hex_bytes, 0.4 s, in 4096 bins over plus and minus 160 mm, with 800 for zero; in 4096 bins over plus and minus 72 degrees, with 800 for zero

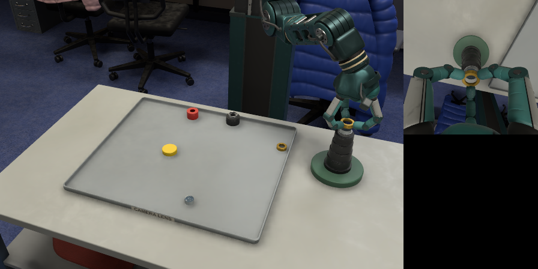R 336 611 839, 0 100 0, -82 0 57, 27, tips 0 -21 135, 19 11 135, -20 11 135. Base. Camera 755, -1 60 80, 100 1 0

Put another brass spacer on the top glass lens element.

8028088A9800800800E9C8007D78268338268337CD826834800800800
